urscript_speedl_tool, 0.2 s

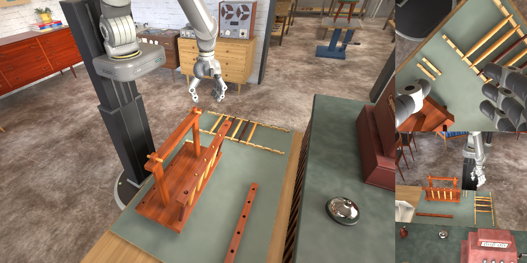R 21 463 809, 0 100 1, 95 0 30, 72, tips 0 -55 176, 30 39 178, 0 40 178, -30 40 178. Base. Camera 1500, -3 64 77, 100 5 0

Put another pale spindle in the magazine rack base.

speedl(in_tool([0.054, 0.060, 0.140, -0.02, 0.01, 0.72]), a=5)
rq_move(169)
set_thumb([0.000, 0.031, 0.000])
set_index([0.000, -0.036, 0.000])
set_middle([0.000, -0.036, 0.000])
set_ring([0.000, -0.036, 0.000])
set_base([0.000, 0.000, 0.00])
